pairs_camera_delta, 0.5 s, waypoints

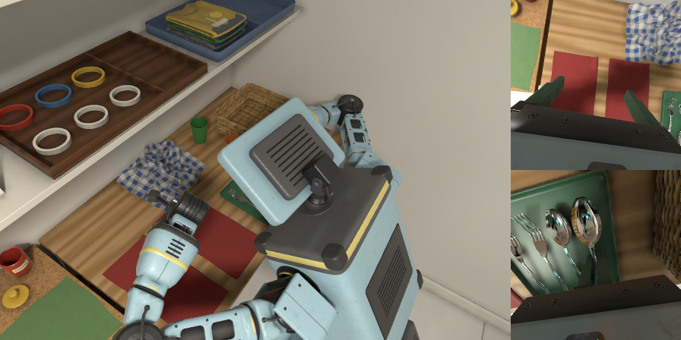R 68 18 1375, -7 67 74, 56 -59 58, 6. L -259 162 999, -49 33 81, 61 -53 59, 110. Base. Camera 1867, 7 -67 -74

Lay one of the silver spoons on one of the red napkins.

R: position x=-10 y=-15 z=-27 rotation rx=+0.6 ry=-4.1 rz=-4.7 grip=-6 | L: position x=-16 y=+8 z=+1 rotation rx=-8.5 ry=+8.4 rz=+6.1
